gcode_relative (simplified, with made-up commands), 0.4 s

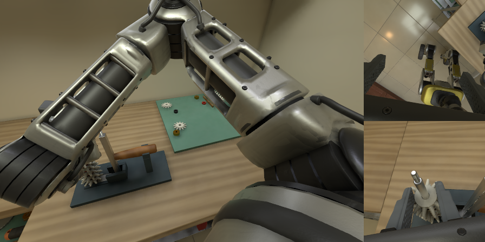R 450 -52 998, 76 -18 -62, -23 -97 0, 32. L 365 233 1301, 0 0 -100, 0 -100 0, 110. Base. Head -46 37. Camera 101 -62 1271, 56 -57 -60, -72 -70 0

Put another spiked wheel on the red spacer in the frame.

T1 G91 G1 X0.0 Y0.1 Z0.0 A0.0 B0.0 C-0.5 S47.2
